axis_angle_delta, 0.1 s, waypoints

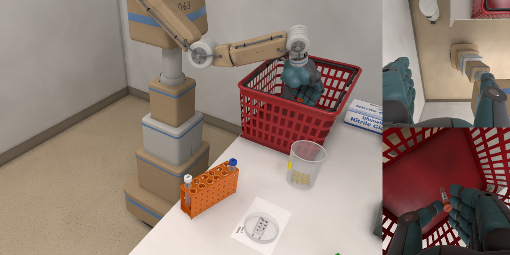R 657 -70 1040, 11 33 -94, 52 79 34, 12, tips 0 -20 179, 43 17 183, 14 17 183, -14 17 183, -43 17 183. L 281 339 1387, 0 0 -100, 0 -100 0, 156, tips 0 97 180, 43 -93 183, 14 -93 183, -14 -93 183, -43 -93 183. Camera 882 -1159 1617, -45 69 -57, 83 56 2

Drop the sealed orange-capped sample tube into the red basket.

right position: -0.1 -0.3 0.0; rotation: 0.62 -0.73 -0.27 0.7; gripper: 0.0; thumb: 0.0 0.9 -0.3; index: 0.0 -0.3 -0.1; middle: 0.0 -0.4 -0.1; ring: 0.0 -0.3 -0.1; little: 0.0 -0.3 -0.1
left position: 0.0 0.0 0.0; rotation: 0.49 -0.84 0.23 0.1
